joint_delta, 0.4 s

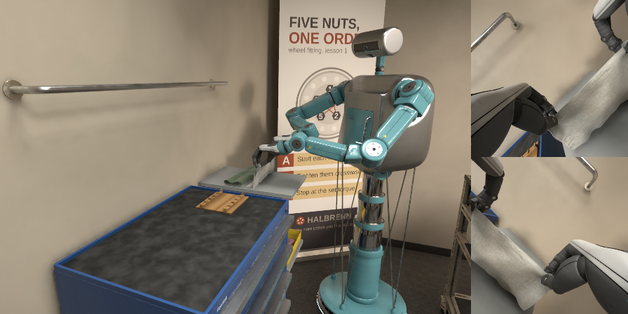R joints 62 25 -92 110 1 -114 109, 481 -156 1062, 38 -25 -89, 75 -49 45, 0, tips 13 41 123, 18 53 125, 5 52 125. L joints 43 13 -43 77 42 -37 -7, 602 5 1061, 34 -30 -89, -67 59 -46, 0, tips 15 -44 123, 22 -55 125, 4 -52 124. Torso joints 469. Base. Camera 1006 1283 1439, -22 -94 -24, -97 23 -1

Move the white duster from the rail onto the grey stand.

R387472564485354490427501t504523490i502483492m500493496 L450530503536504552486500t503478490i498517493m501506497 B500500500
